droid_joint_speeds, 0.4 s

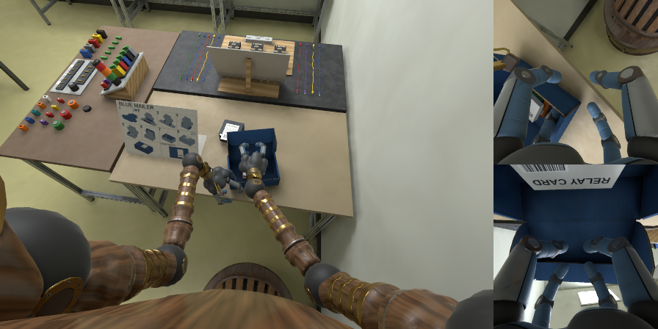R joints -30 7 -7 68 -68 -26 32, 729 85 156, 90 16 -40, 15 75 64, 46, tips 0 -33 179, 33 0 179, 4 32 178, -33 0 179. L joints -18 3 28 77 30 -86 -18, 536 157 59, 0 -53 -85, -100 7 -4, 74, tips 0 47 179, 47 0 179, 0 -47 179, -47 0 179. Torso joints 663. Base. Camera 103 13 1111, 49 8 -87, 16 -99 0

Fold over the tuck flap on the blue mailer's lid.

[-0.04, -0.30, -0.05, 0.42, 0.03, -0.15, -0.06, 0.78, 0.000, 0.000, 0.000, 0.000, 0.000, 0.000, -0.007, 0.002, 0.002, 0.000, 0.000, 0.000, 0.00, 0.00, 0.00, -0.01, 0.00, 0.00, 0.00, 0.63, 0.000, 0.000, 0.000, 0.000, 0.000, 0.000, 0.000, 0.000, 0.000, 0.000, 0.000, 0.000, 0.000, 0.000, 0.000, 0.000]
